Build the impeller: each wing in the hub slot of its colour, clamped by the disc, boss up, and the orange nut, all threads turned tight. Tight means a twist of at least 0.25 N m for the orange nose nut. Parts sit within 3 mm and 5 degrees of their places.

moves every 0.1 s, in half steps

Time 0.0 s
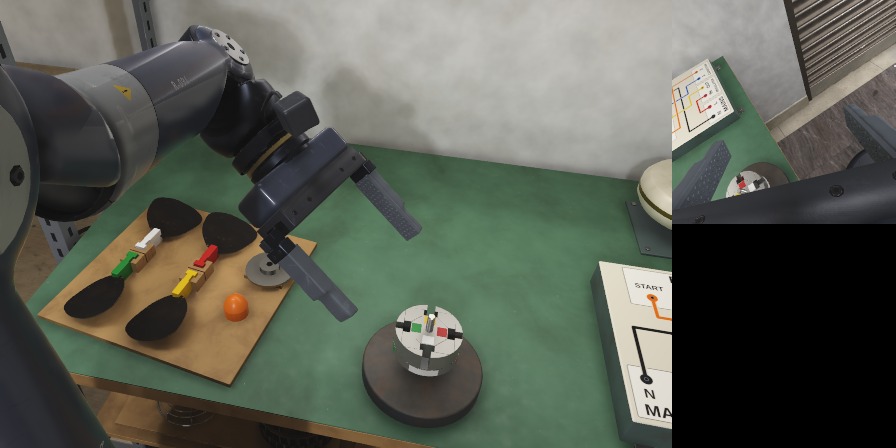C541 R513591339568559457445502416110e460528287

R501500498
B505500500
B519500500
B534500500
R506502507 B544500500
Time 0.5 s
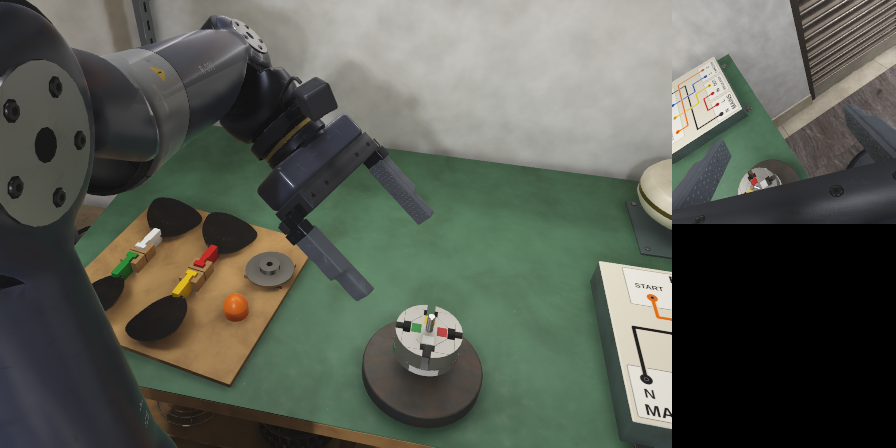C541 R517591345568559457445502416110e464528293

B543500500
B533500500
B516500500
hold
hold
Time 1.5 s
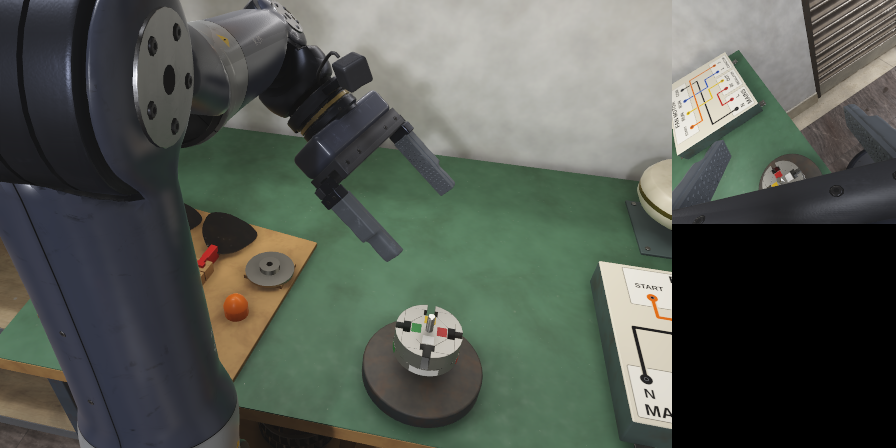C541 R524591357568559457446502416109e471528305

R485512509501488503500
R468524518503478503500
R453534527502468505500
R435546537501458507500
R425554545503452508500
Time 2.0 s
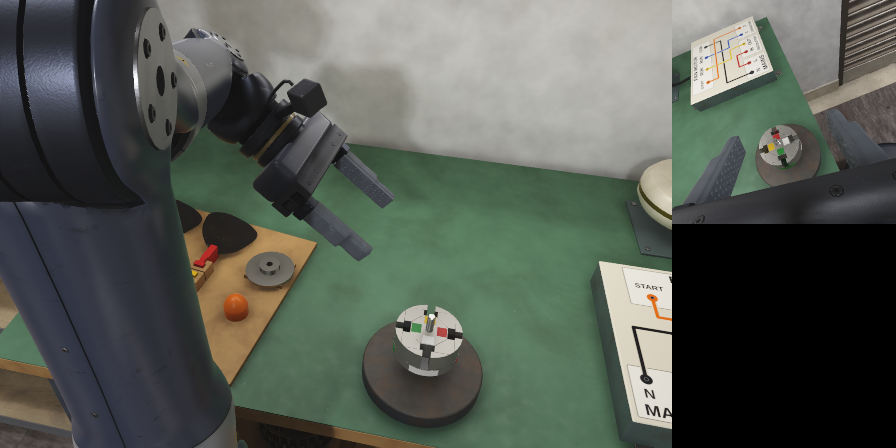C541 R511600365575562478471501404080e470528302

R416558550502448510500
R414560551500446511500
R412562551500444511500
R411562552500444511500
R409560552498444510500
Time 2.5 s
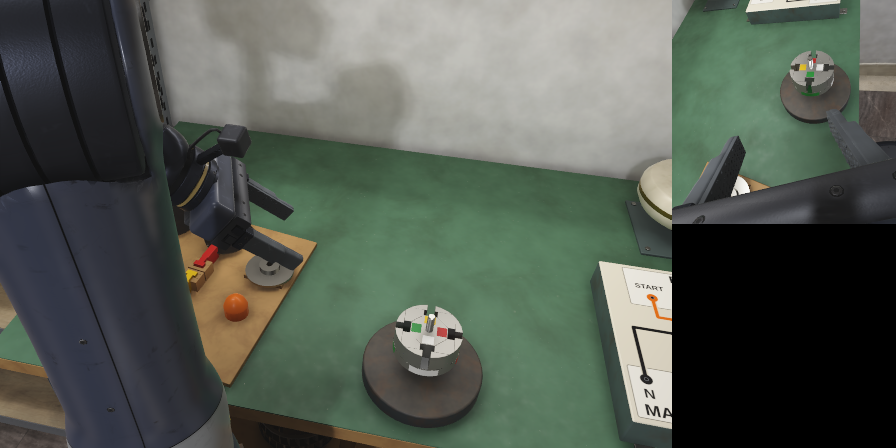C541 R487617379571568516522501402080e468528304

R410560550498446510500
R410560550496446509500
R409564547494444508500
R409566547494444508500
R410566545493444510500
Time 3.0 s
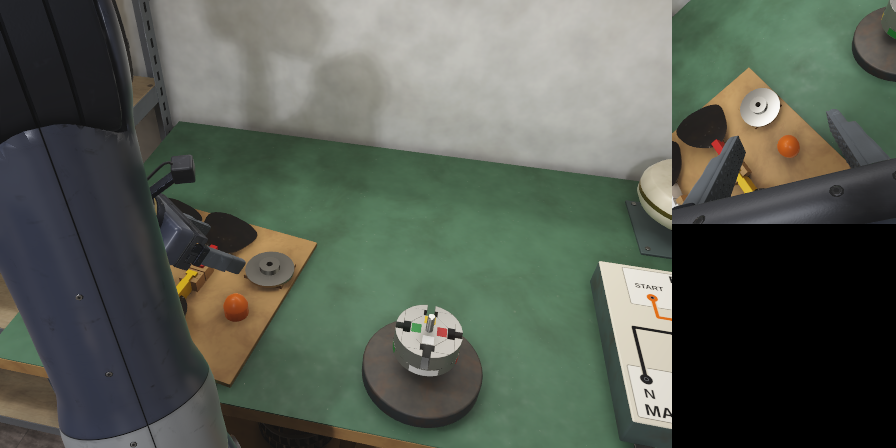C541 R462634392551574545567499426080e462529314

R412566544494446508500
R416566541493448506500
R427560535493454506500
R442550527495462506500
R461534518496472505500
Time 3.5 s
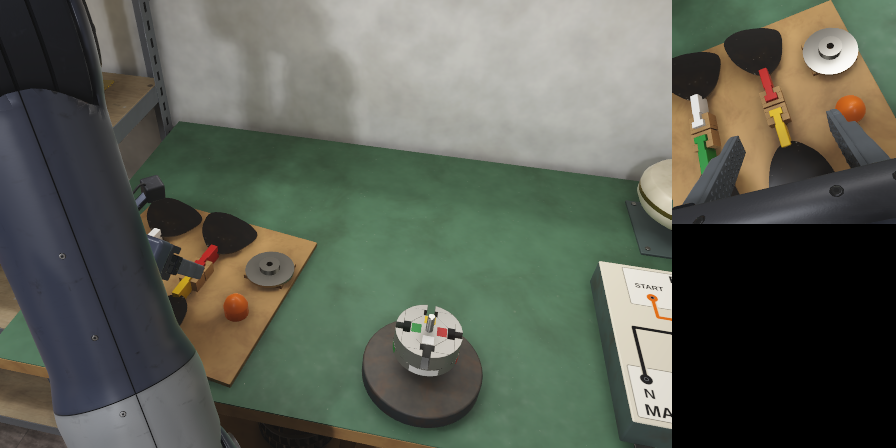C541 R443649402526579556591500459080e453534327

R478520510497482501500
R491508505
hold
hold
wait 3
R505498498
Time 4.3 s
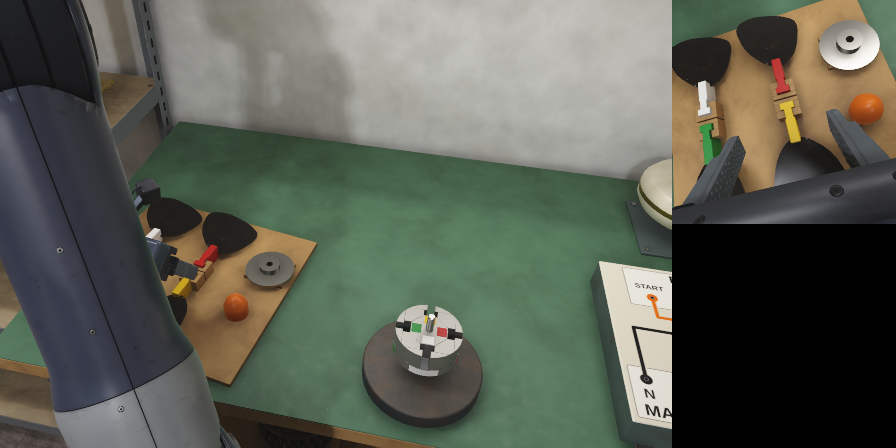C541 R441651403523579557593499464080e451535329

hold
hold
hold
R505506504501500503460
R509516510501500503460
R511528514500500500460
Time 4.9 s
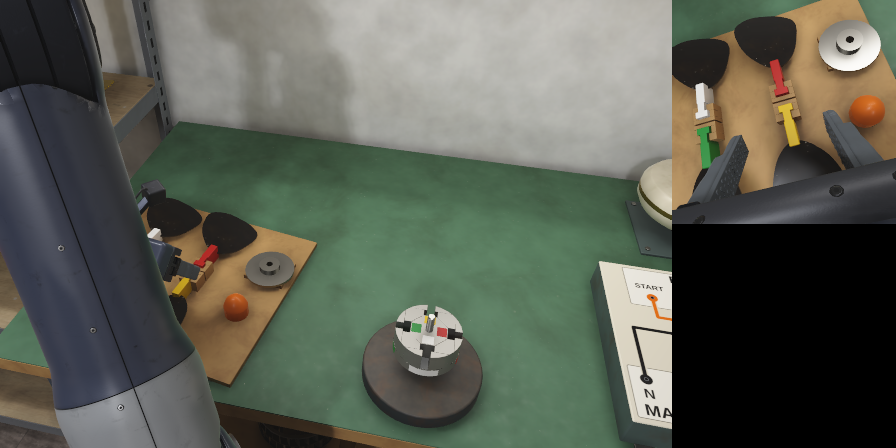C541 R442653404522579557593500464069e451535331

R511534516500500500461
R510534511
R506528505
R504528502
R503528499
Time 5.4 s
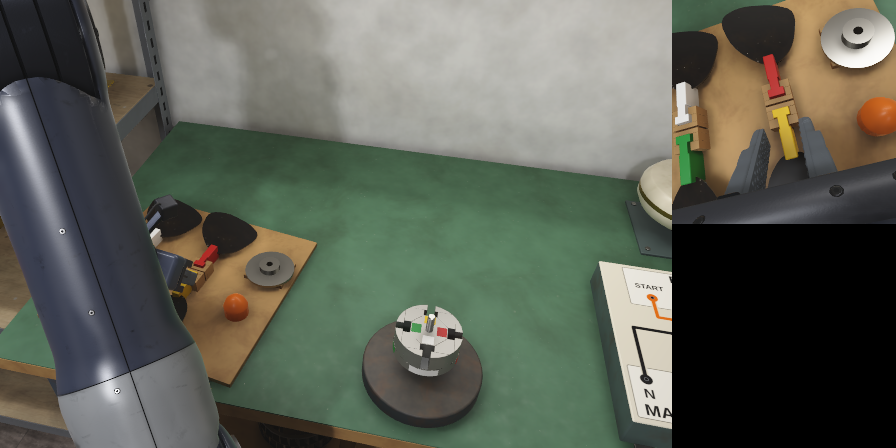C541 R444662407522579557593500464030e448540340

R501524498
R501518498
R501510498
hold
hold
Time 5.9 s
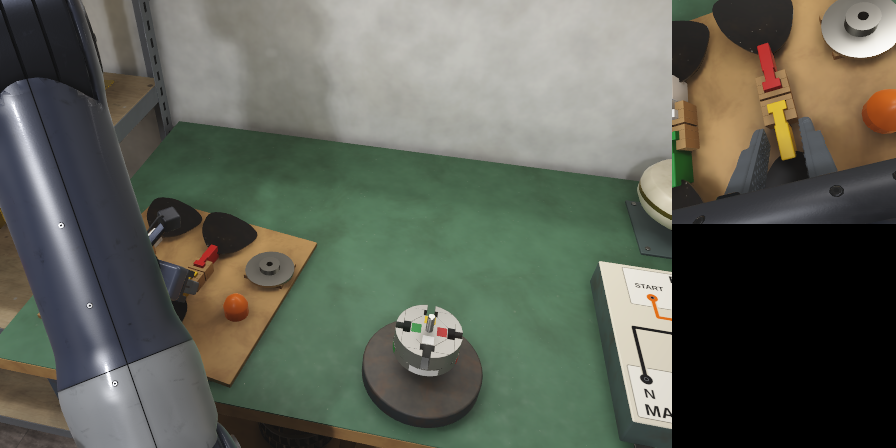C541 R443666407522579557593500464030e446543343

R503500499500500500470
hold
hold
R501498498
hold
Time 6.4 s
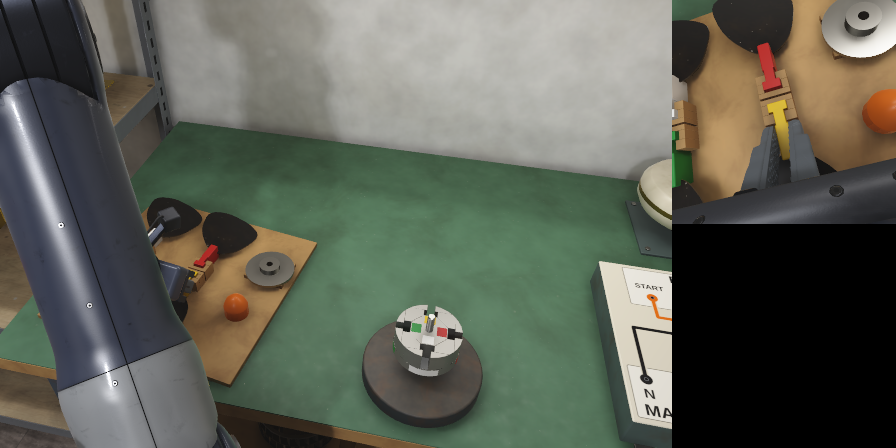C541 R443666407522579557593500464012e446543343

hold
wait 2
R503484499
R503470499
R505454498500502500500
R510440498500506500500
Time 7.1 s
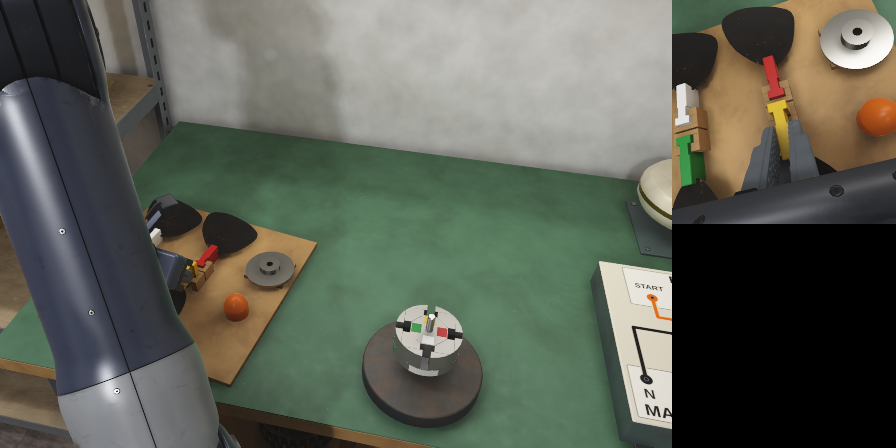C541 R444659407523579557593500463012e449539339

R524424495501520498500
R536414494501536498500
R551412488500554500500
R565420483500568500500
R576430481500574500500
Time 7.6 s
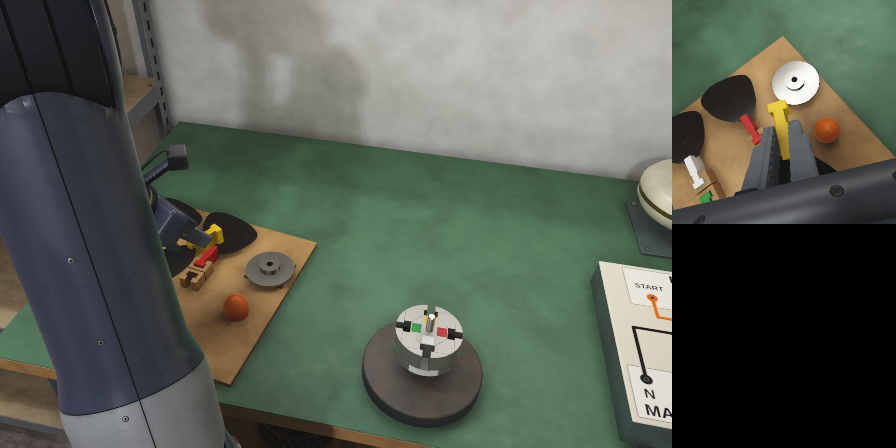C541 R457637404545579541567500426012e456532326

R583438480500576500500
R589446478501578498500
R589454476501578498500
R591462477501578498500
R594468476501576498500
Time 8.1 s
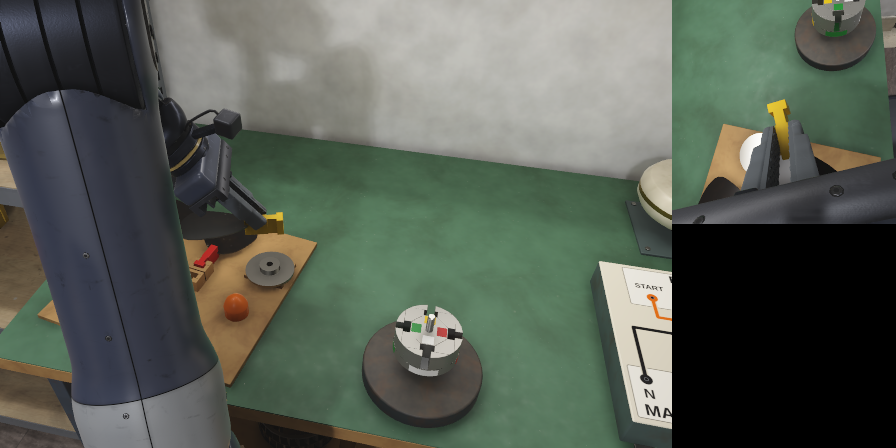C541 R480624398560580501502500400012e462532327

R595476474501576498500
R595480474501576498500
R594486476499578497500
R589492476498576499500
R587500477500574500500
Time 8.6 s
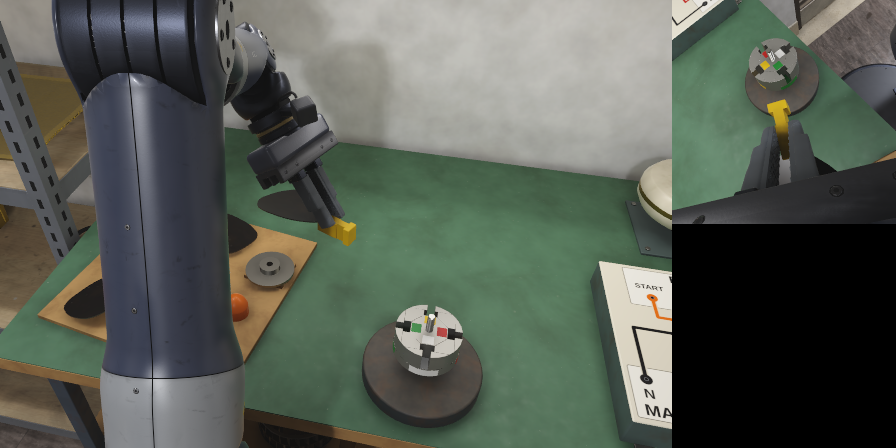C541 R505621391546580461435500424012e471536338

R589504476501576498500
R587510477501574498500
R583516480501574498500
R578524482500574500500
R575530485500570500500
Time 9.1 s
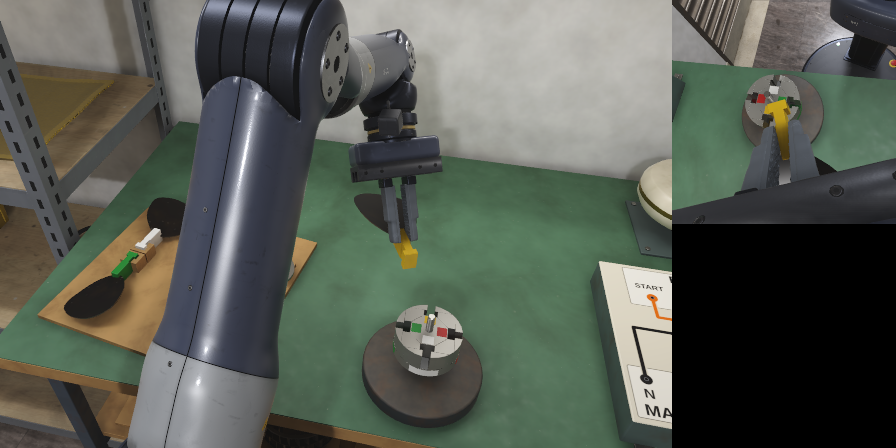C541 R528625386508580440401500486012e489545349

R563530486501560498500
R549528489501550498500
R532522492501536498500
R519514496501520498500
R508506497500510500500
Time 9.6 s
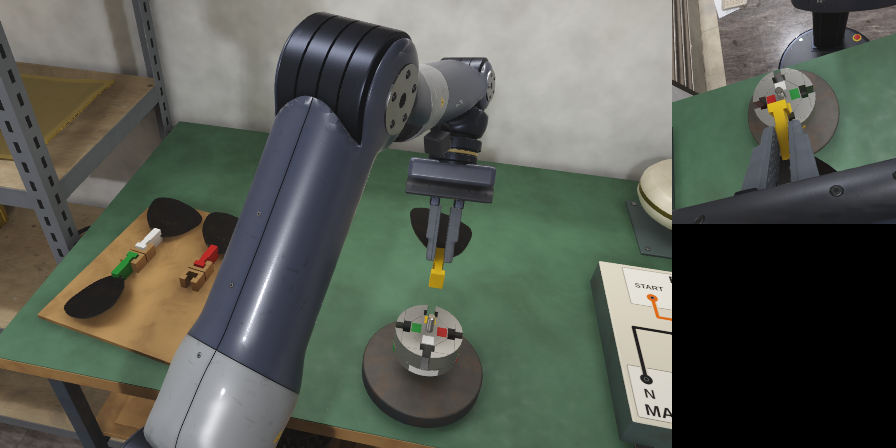C541 R538632384488580441402500521012e503553353

hold
hold
hold
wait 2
R497498497
hold
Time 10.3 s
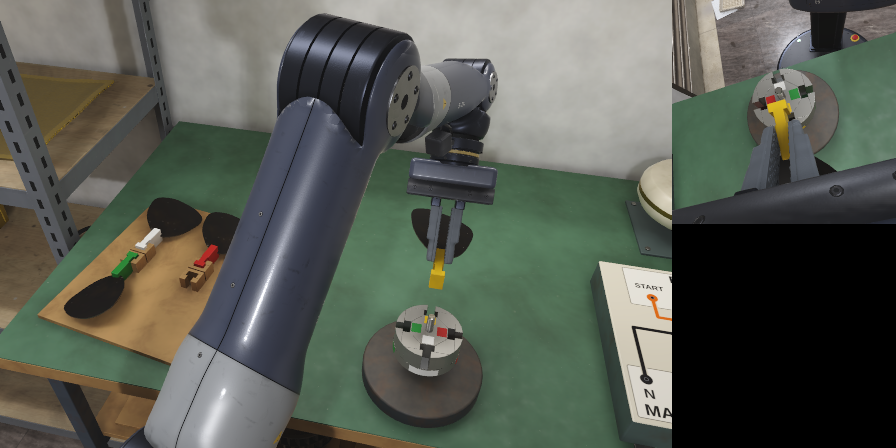C541 R538632384487580441402500522012e504553353

hold
hold
R498506495502500501500
R499516493
R498532490504500502500
R499544488
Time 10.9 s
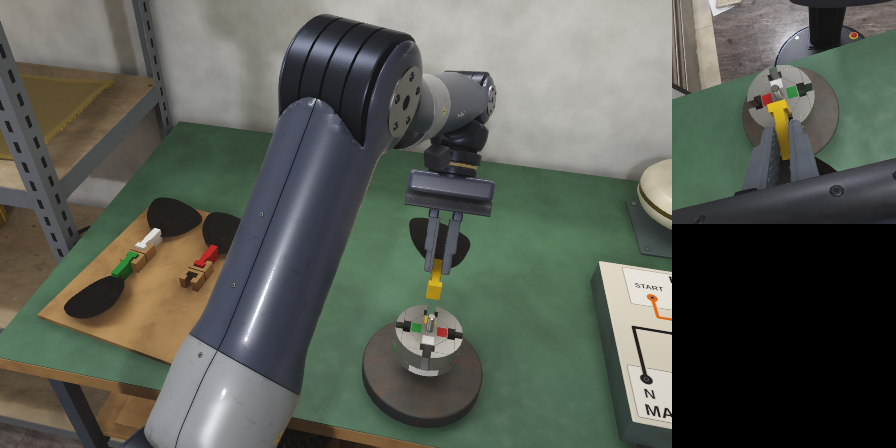C541 R538637383486581443402499522012e504553353

R500536491503500499500
R501522494
R500510496
hold
hold
hold
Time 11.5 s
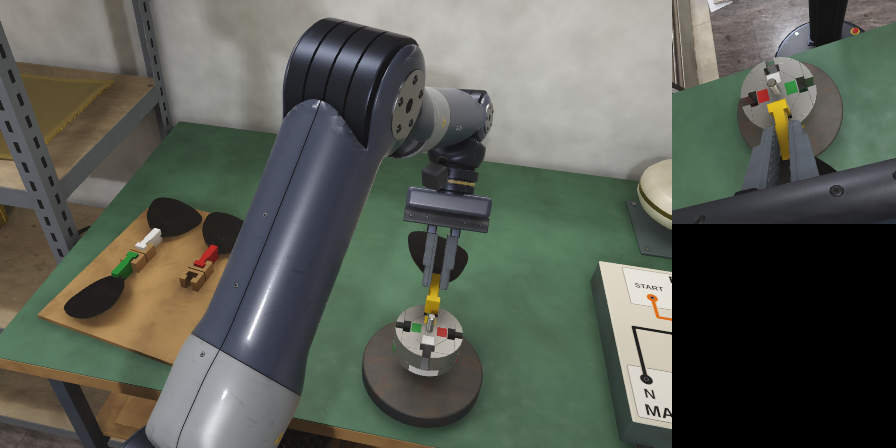C541 R538642382487581443402499522012e505554354

R500502500
R500506500
R500508500
R499508497
R499508497
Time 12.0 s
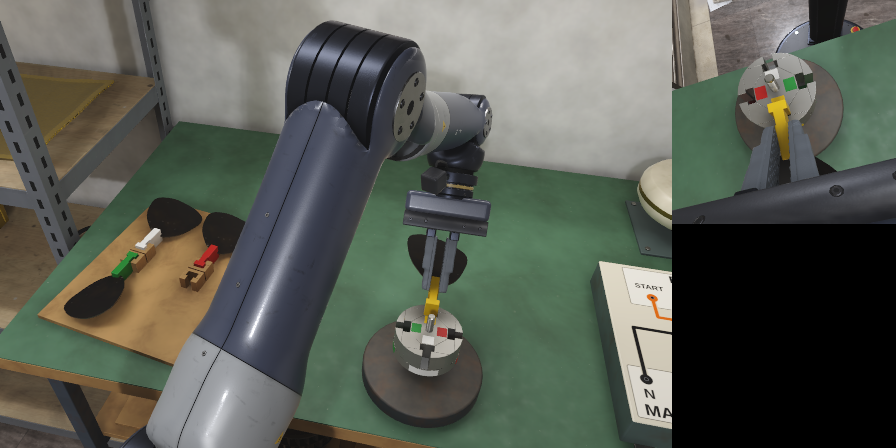C541 R538644383487581443402499522012e505555355

R499508497
R499510497
R499514497502500501500
R499510497
R499508497
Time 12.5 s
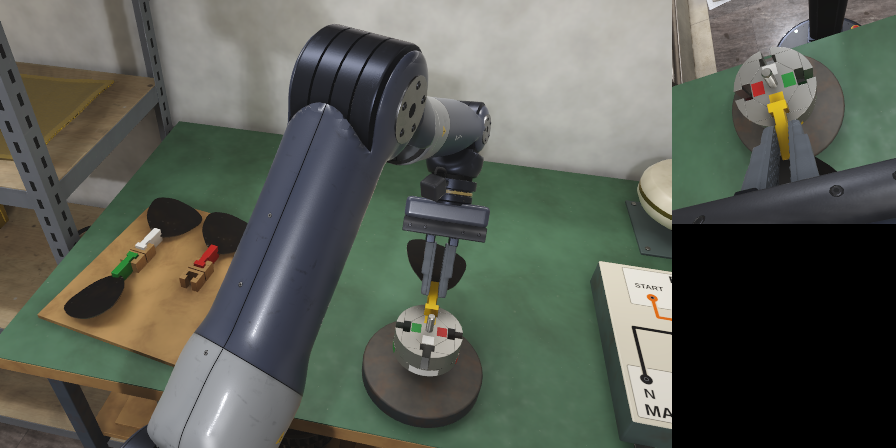C541 R538646383487581443402499522012e506556355

R499508497
R499508497
R499508497
R499508497
R499510497
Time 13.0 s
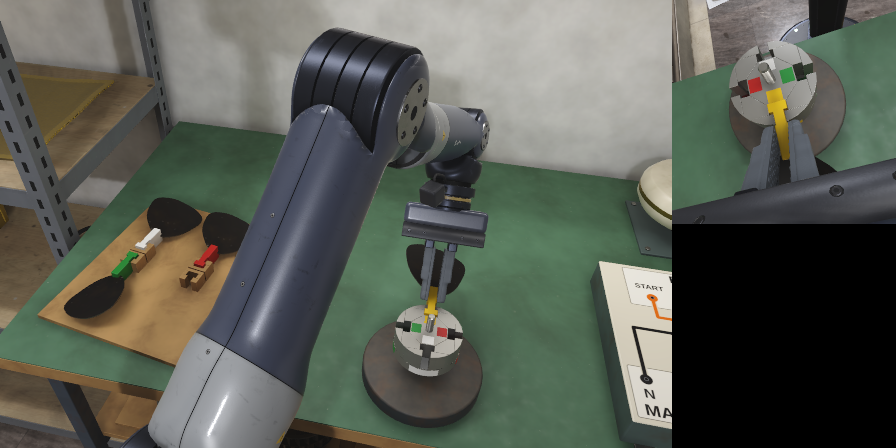C541 R538649383487581443402499522012e506557356

R499510497
R499506497
hold
hold
R499498497
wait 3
R499498497500500500518
hold
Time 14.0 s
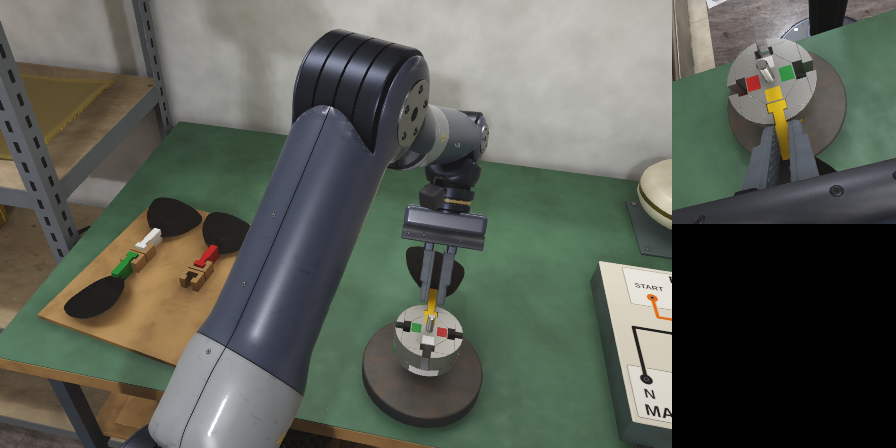C541 R538650383487581443402499522015e506558357

hold
hold
R501496498
R499484497
R495468498500498500516
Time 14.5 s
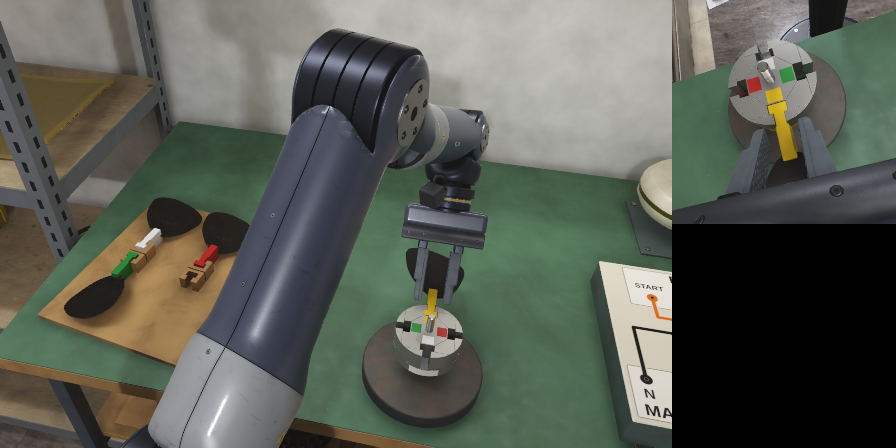C541 R538649383487581443402499522030e506557356

R483450503500496500500
R466440511500488500500
R441442520500470500500
R422452527498452499500
R413466533497436501500
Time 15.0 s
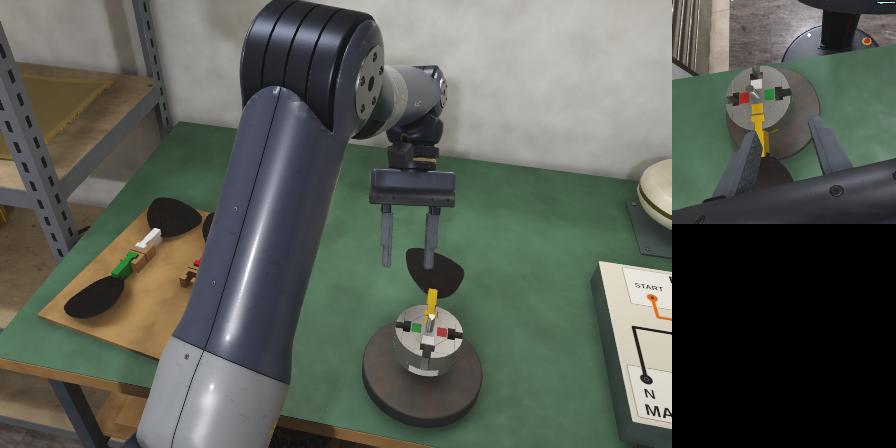C541 R526635387500581441400499500046e494550354

R409480536497428501500
R409490536498426499500
R409496538498426499500
R410504541497426501500
R410508541500426500500
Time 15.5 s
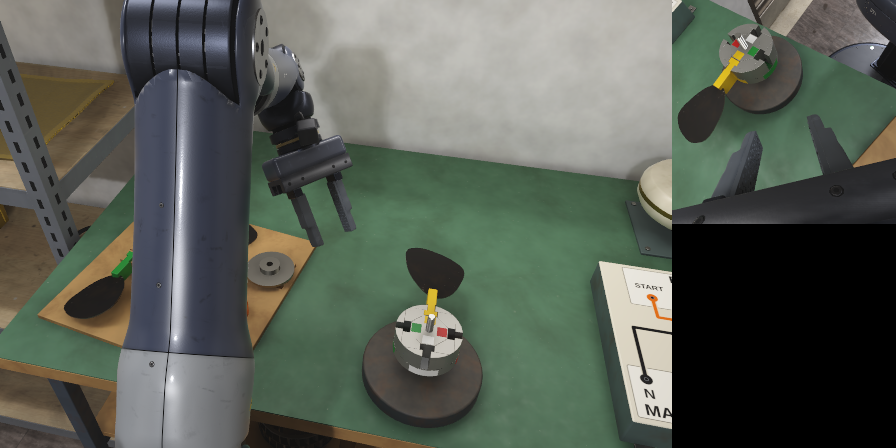C541 R501633398539579453424499436046e473545353

R407512542500426500500
R406514544498426499500
R407518546498426499500
R405522545500426500500
R406524544502426501500
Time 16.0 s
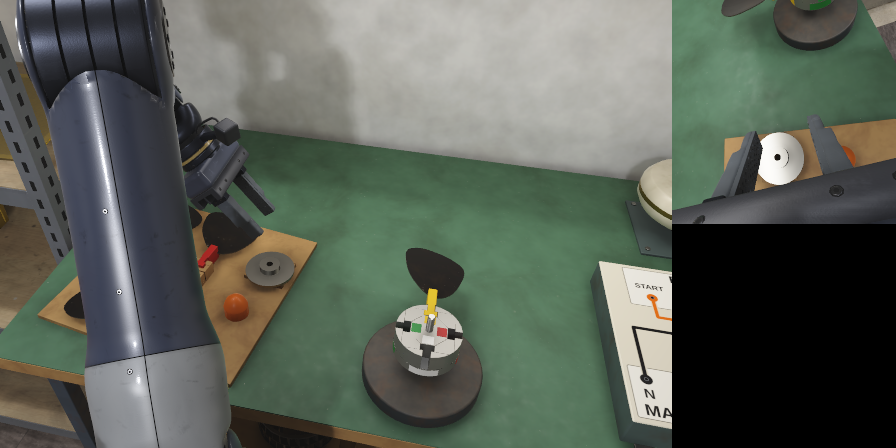C541 R475637411562578489484499401046e456544350

R405528545501426498500
R403530546501424498500
R404534545502426501500
R402538544502426501500
R402540544502426501500
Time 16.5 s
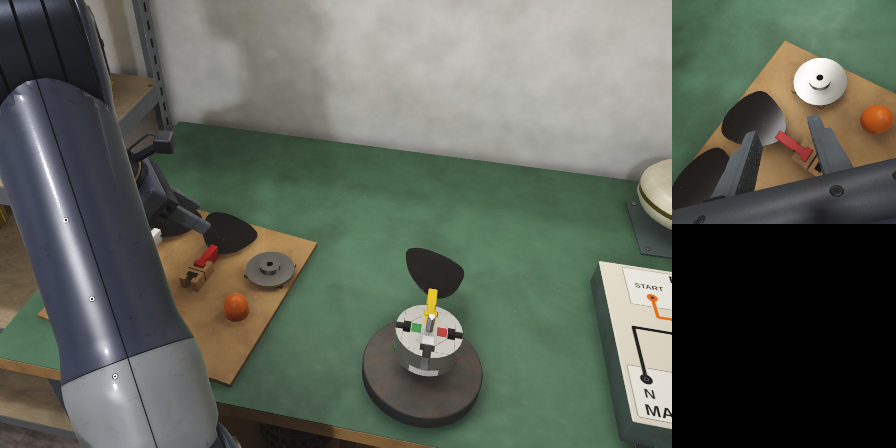C541 R448646424555577533552499415046e444546348

R405542541502428501500
R414542536502432501500
R428538529502444501500
R447532520502458501500
R465522515502470501500
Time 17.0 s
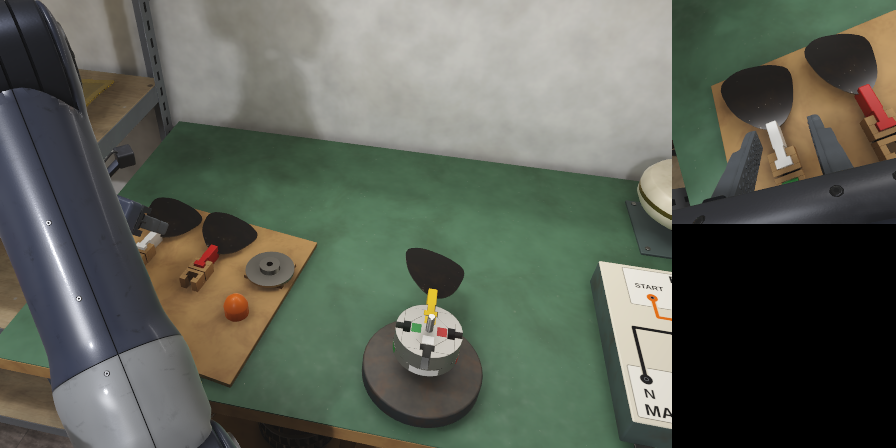C541 R426656433529576559590499456046e438550350

R481512509501482503500
R492506503499492502500
hold
hold
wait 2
R503498499
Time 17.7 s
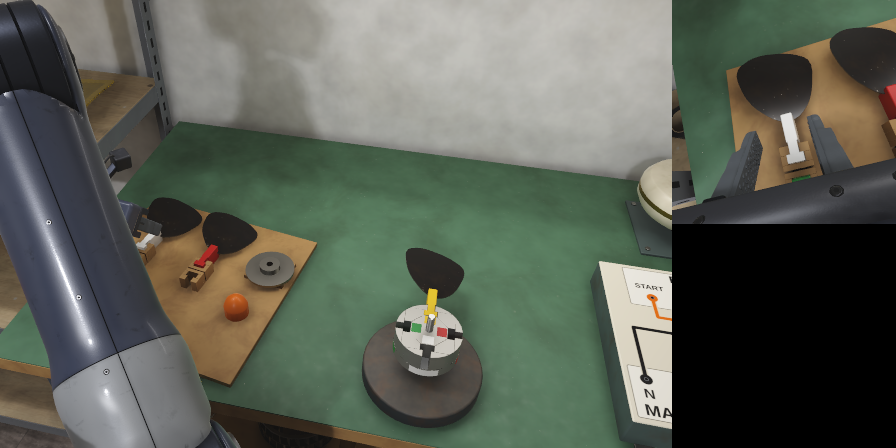C541 R423658434524576561593500464046e438551351

R504498500
hold
hold
hold
R506506505500500500484
R510516513
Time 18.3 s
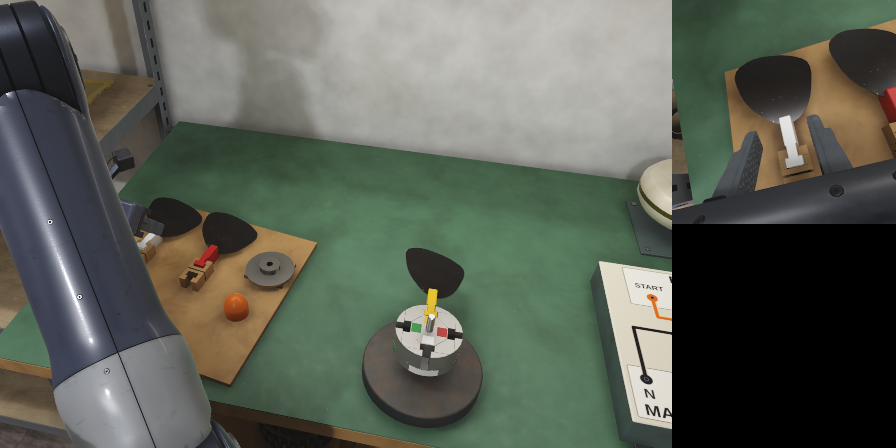C541 R424659435524576561593500464041e438551351

R509524515
R508528512
R506526505502500501500
R504520502
R501510498
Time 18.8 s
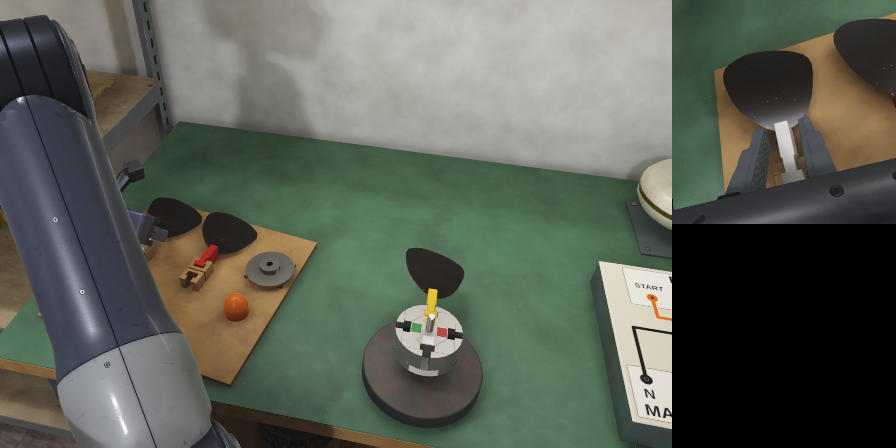C541 R425666438524576561593500464030e437556356

hold
hold
R503500499500500500470
hold
R501498498
hold
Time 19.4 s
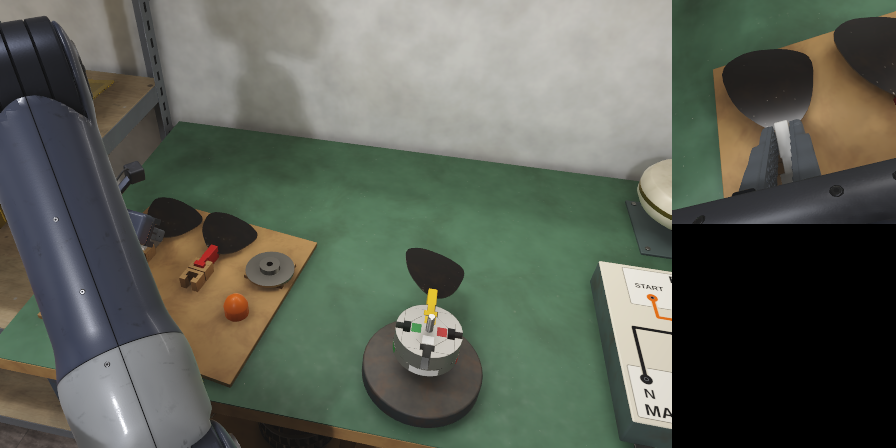C541 R425666438524576561593500464014e437556356

hold
hold
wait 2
R501484498
R503468499
R503452497500502500500
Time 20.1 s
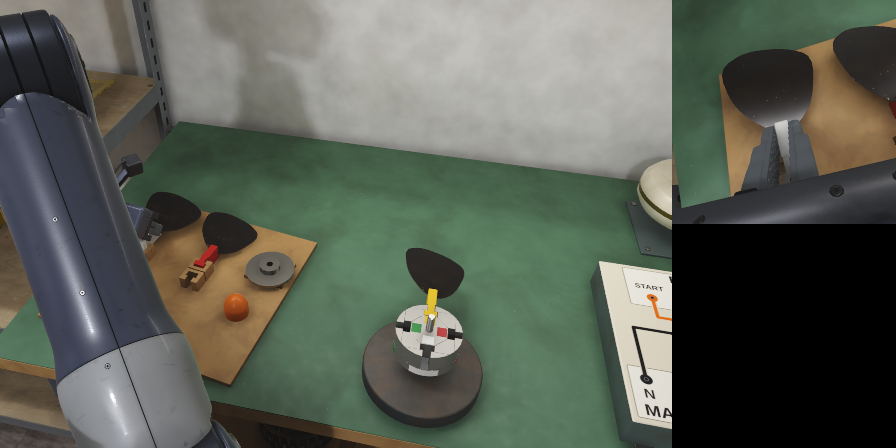C541 R425662438524576561593500464012e437554355

R510440493500506500500
R522420486500516500500
R535406476501532498500
R552404466501552498500
R566412455501568498500
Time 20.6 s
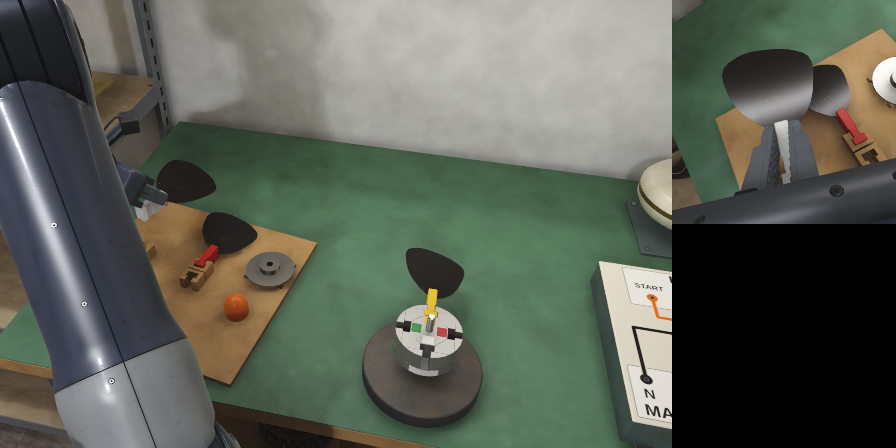C541 R435640432541575551578500437012e443544345

R579424445501576498500
R584434439501576498500
R591444433501578498500
R593454430501580498500
R593466428501580498500
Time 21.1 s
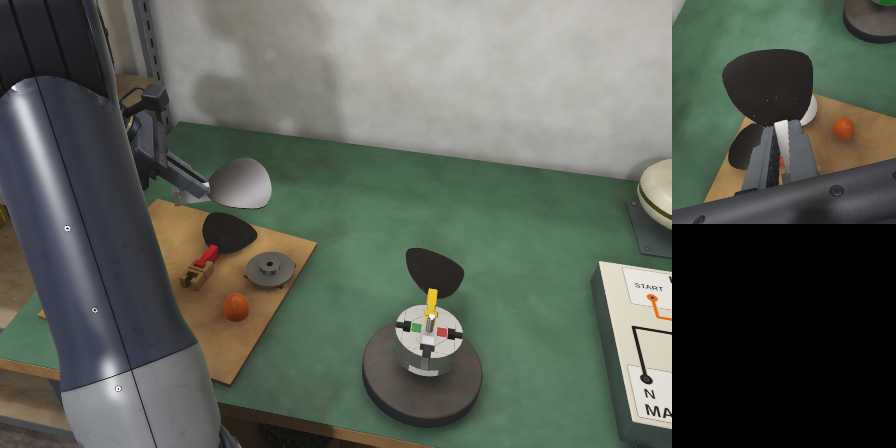C541 R457625414564576512518500402012e449540341

R595474424501580498500
R593482423499578497500
R591488424499578497500
R591496424499578497500
R588504425499578497500
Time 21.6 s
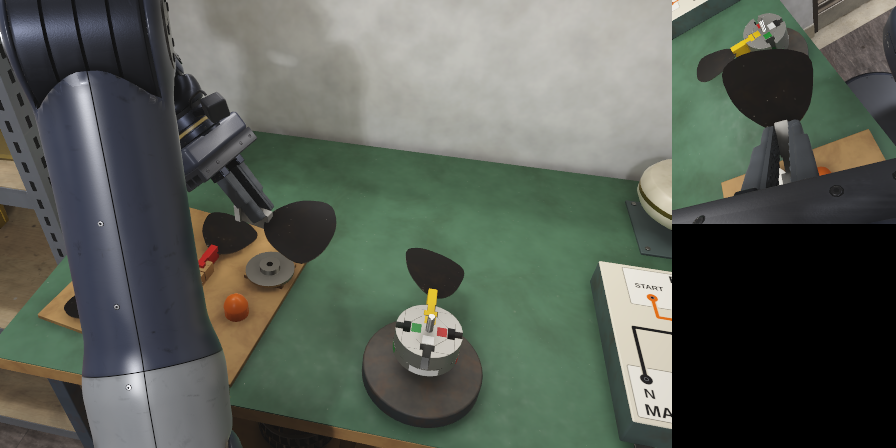C541 R482622394556575465448499415012e460538341

R588510425499578497500
R585516428499578497500
R582524429499578497500
R578530432499576497500
R572538438501574498500
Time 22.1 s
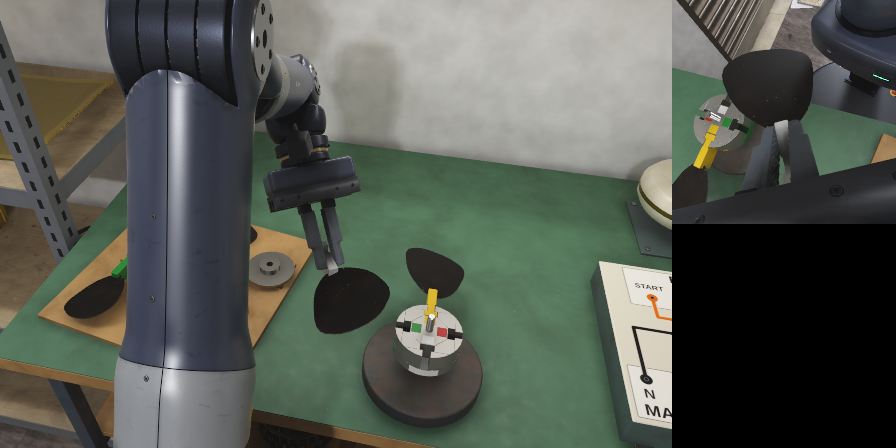C541 R502627377523574437406500465012e476539344

R567542442500572500500
R556542453500562500500
R542536464498548499500
R528528477499534497500
R517518486501522498500
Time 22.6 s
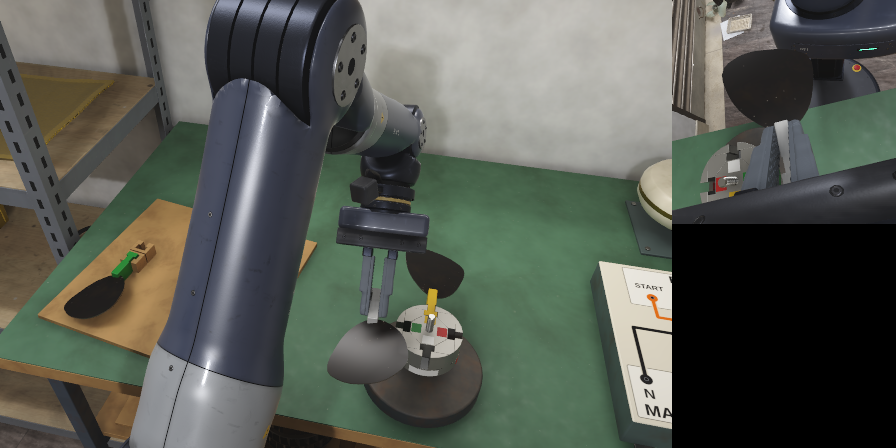C541 R515638366488574434401500517012e492543345

R509508491500510500500
hold
hold
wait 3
R498498499
hold
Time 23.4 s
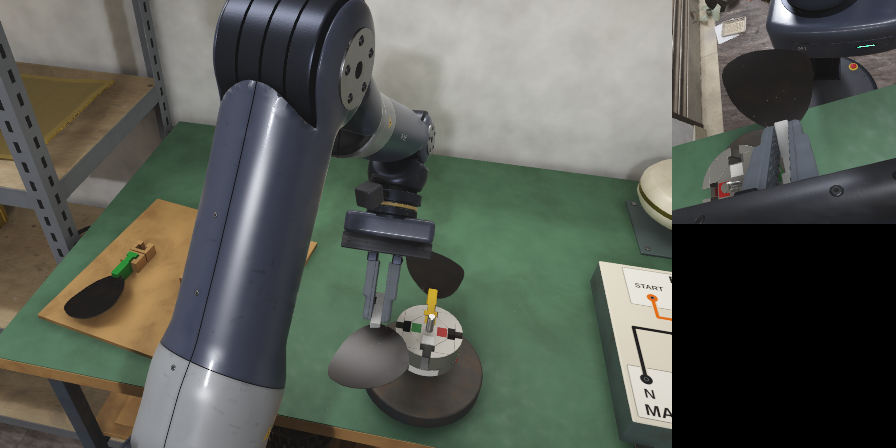C541 R516639365486574434402500521012e494544346

hold
hold
R509500491
R520502485502500501500
R537502475
R550502467502500501500
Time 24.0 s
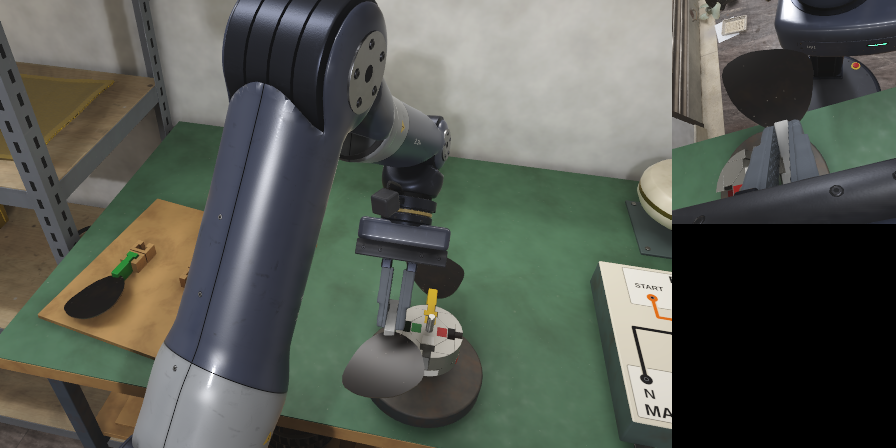C541 R522639362485574435402499522012e495544344

R556504463
R551506464
R536512474500498500500
R519516487
R507510494500500500500
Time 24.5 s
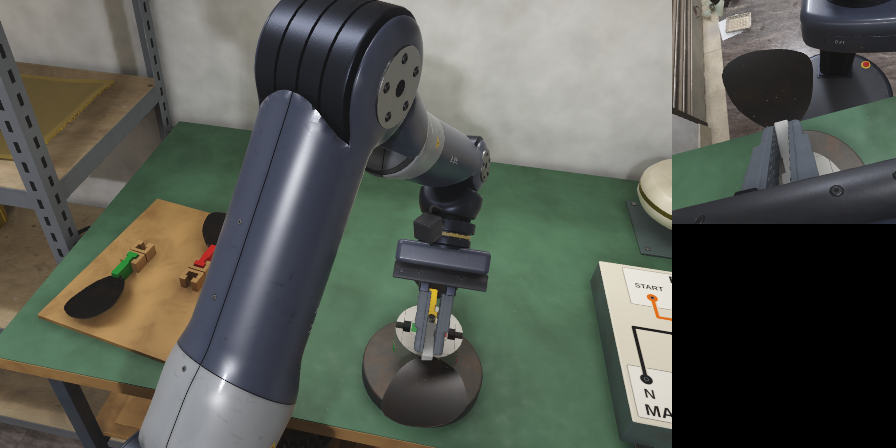C541 R532642355485575435402499521012e501544342

hold
hold
hold
R497502497
R497502492
R498502490
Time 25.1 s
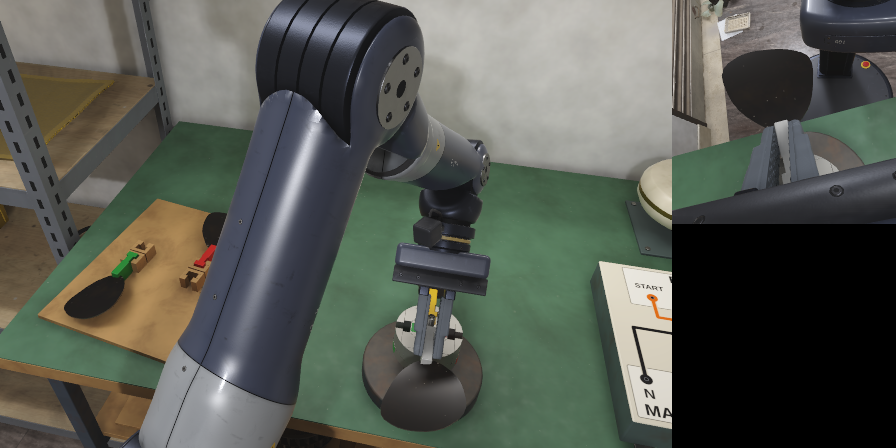C541 R531643354485575435402499521012e501544342

R500504491
R498504490
R497504492
R498504495
R499508497
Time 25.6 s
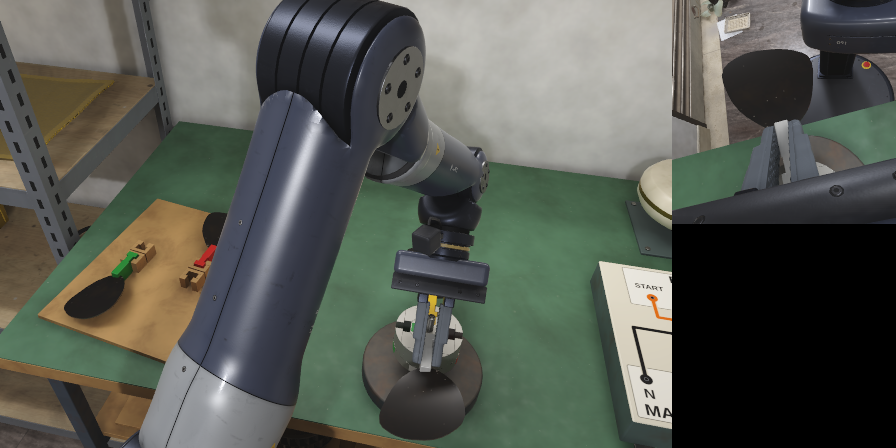C541 R531644353485575435402499521012e501544342

R501508498
R499512497
R499510497
R499508497
R499508497
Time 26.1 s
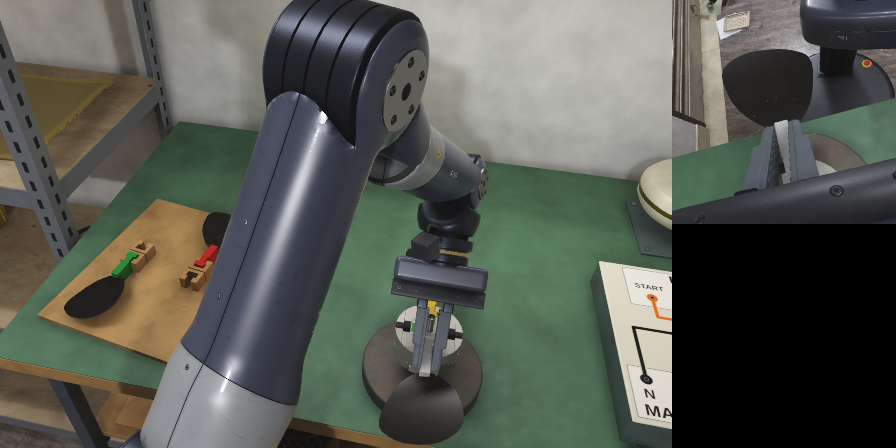C541 R531647353485575435402499521012e502545343

R499510497
R499510497
R499508497
R499508497
R499510497
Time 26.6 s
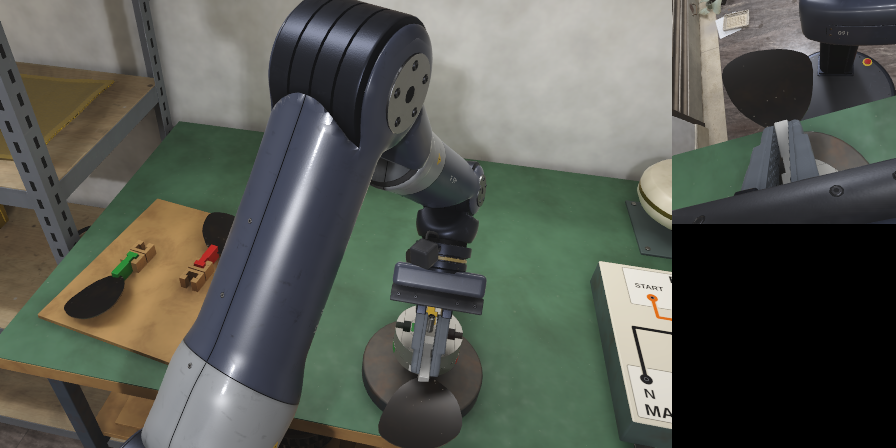C541 R531650353485575435402499521012e503546344

R499510497
R499508497
R499506497
hold
hold
R500500500500500500500
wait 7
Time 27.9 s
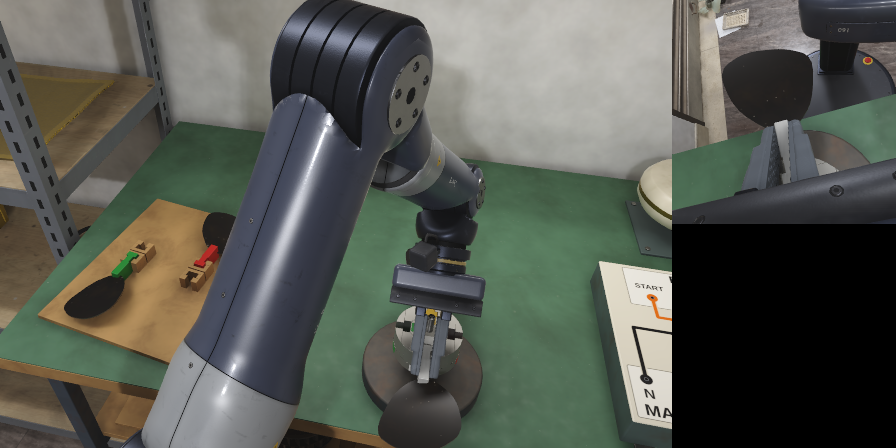C541 R531651353485575436402499522012e504547344

R501500498500500500518
hold
hold
R498498499
R498496499
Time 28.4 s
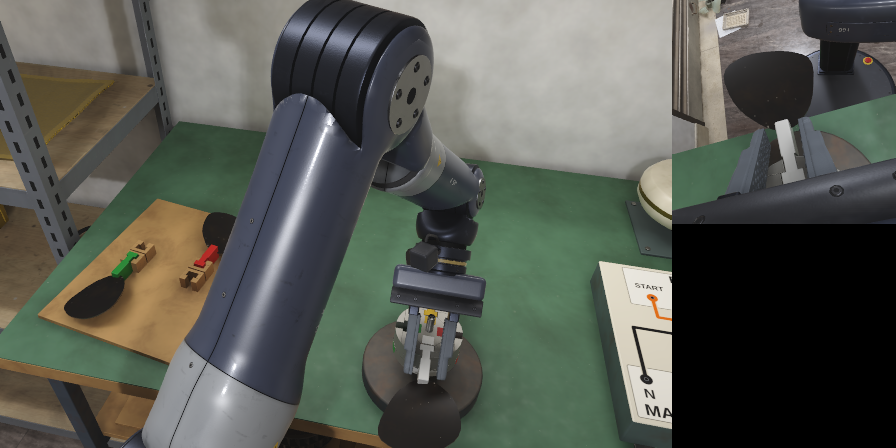C541 R531651353485575436402499522030e504547344

R499488497499500502500
R495478498499498502516
R478466505500496500500
R457460518500490500500
R434470530500472500500
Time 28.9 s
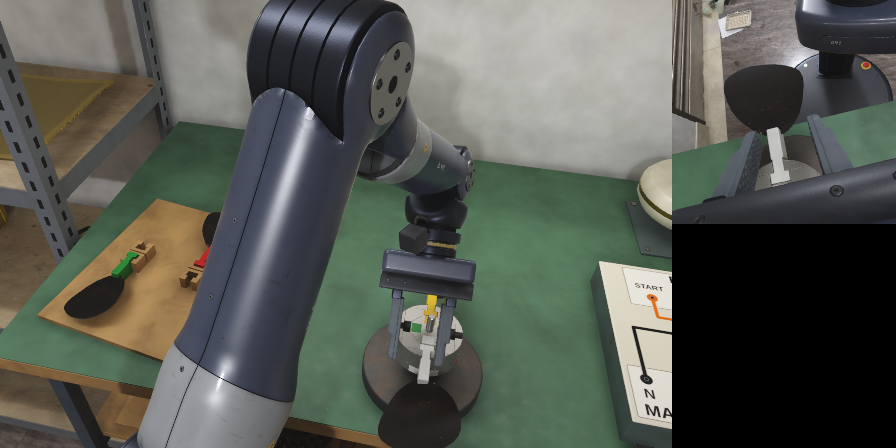C541 R526644355487575435402498518046e498544342

R419482539500454500500
R414490541500440500500
R415496543500430500500
R417502544502428501500
R418506547501428503500
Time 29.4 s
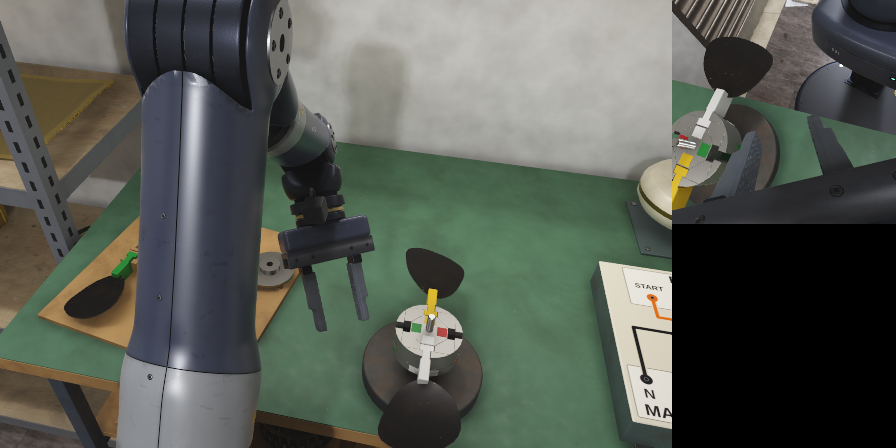C541 R503642367525575439408499461046e477539344

R417508548499426502500
R416510550500426500500
R414510549502428501500
R414512551501428503500
R413514553499426502500
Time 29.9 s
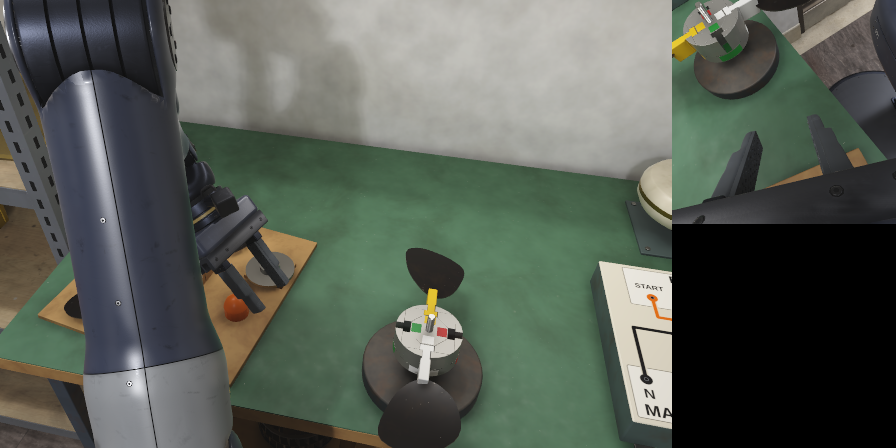C541 R479645381559575469455499411046e459540343

R410516554499426502500
R408516553501426503500
R408518555501424503500
R408518555501426503500
R403520555499426502500
